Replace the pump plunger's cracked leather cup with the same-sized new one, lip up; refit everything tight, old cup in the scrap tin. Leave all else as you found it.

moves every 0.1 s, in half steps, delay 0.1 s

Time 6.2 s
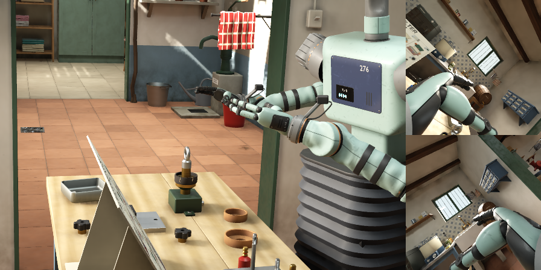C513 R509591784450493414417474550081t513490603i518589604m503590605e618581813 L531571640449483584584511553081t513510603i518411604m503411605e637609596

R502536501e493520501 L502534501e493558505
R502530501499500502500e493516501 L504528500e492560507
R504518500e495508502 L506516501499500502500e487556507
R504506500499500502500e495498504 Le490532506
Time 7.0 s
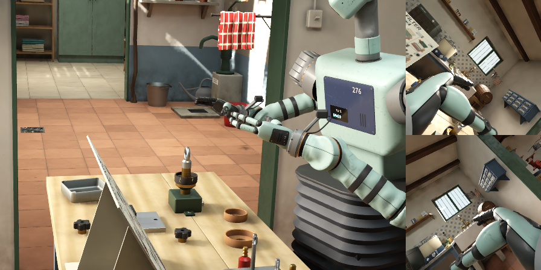C513 R509598785450492414418473550081t513490603i518589604m503590605e617584814 L531577640449483584584512553081t513510603i518411604m503411605e635623598

R499500497t500502501i500498501m500498500
R490496484505498498500t500507501i500493501m500492500 L504502488499496497500
R479490467513498498500t500511501i500489501m500488500 L510502476499488493500
R463486445518496496500t500512500i500488500m500488500 L516504461498480486500
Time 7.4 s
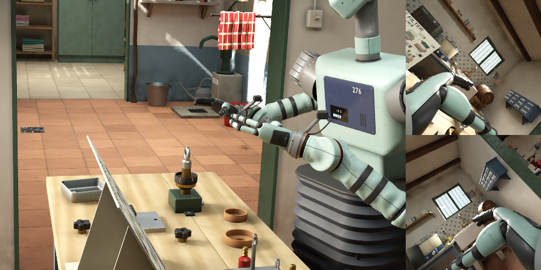C513 R507598781451496413417472548074t513496605i518582606m503583605e615584814 L532578637445485582582510556081t513510603i518411604m503411605e637624600

R450482427524494492500t500506501i500496500m500499500 L519506447499476481500
R443480418530494491500t500516501i500491501m500495500 L519508438497472480500
R441480415531494492500t500504500i500497500m500496500 L519508438495470479500
R439480414531494492500t500501499m500495500 L519508438496470478500
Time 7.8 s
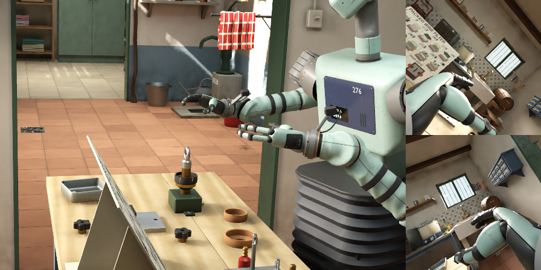C513 R494595763456517412413468538053t513509605i518572606m503576605e602589818 L535580624428496570570500572081t513510603i518411604m503411605e641626603

R439480414531494492500t500496499i500502499m500499500 L518508440496470478500
R440480412531494492500t501515498i500490499m500493499 L518506440496470478500
R442478413530494491500t500499500i500499500m500498500e373498506 L518506440498470478500
R443478411530492491500t500498500i500501500m500499500e360478499 L518508440496470478500
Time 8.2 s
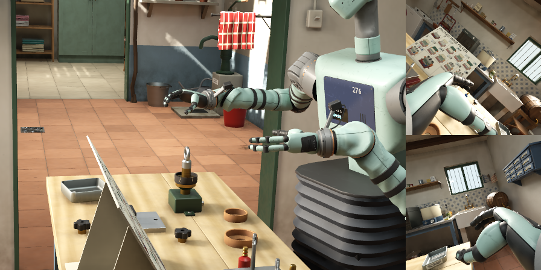C513 R481592744462539416409467525043t513514604i518568605m503571605e577593819 L538583610415511552551491585081t513510603i518411604m503410605e643626602

R442480409532492490500i500505500e354466489 L519508438496470478500
R448480405534494491500e353446479 L519506438495470479500
R459480402534494491500 L518506440495470479500
R475482397534492491500 L518508440496468478500
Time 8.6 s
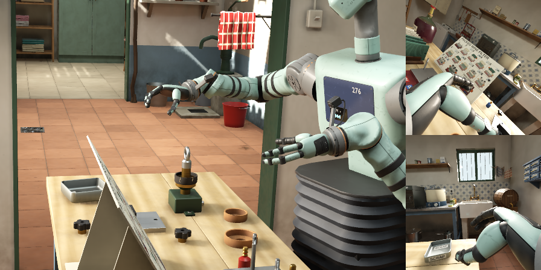C513 R470590724471561426406469512054t513506605i518572605m503572605e545582815 L542586596409527532529488595081t513510603i518411604m503410605e642623599

R489484397534492491500 L516506439496470478500
R505486401537494490500e389428424 L516506439496470478500
R517488403537494490500e400480411 L516508439496470478500
R534492400534492491500 L515508440496470478500
